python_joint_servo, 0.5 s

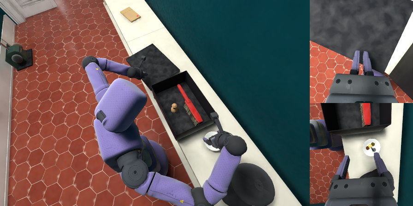R joints 88 49 -53 92 100 -99 -46, 419 -150 615, 4 42 -91, 100 0 5, 61. L joints 46 109 -72 124 34 -42 -98, 305 430 473, 49 37 -79, 49 -87 -10, 9. Torso joints 211. Camera 190 -235 1296, 9 46 -88, 91 -40 -12
right.servo_j([1.534, 0.851, -0.918, 1.609, 1.741, -1.731, -0.810])
right.gripper.move(0.061)
left.servo_j([0.811, 1.904, -1.252, 2.156, 0.592, -0.726, -1.709])
left.gripper.move(0.009)
torso.move(0.211)

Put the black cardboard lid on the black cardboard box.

left.servo_j([0.783, 1.972, -1.490, 2.269, -0.076, -0.945, -1.506])
left.gripper.move(0.022)
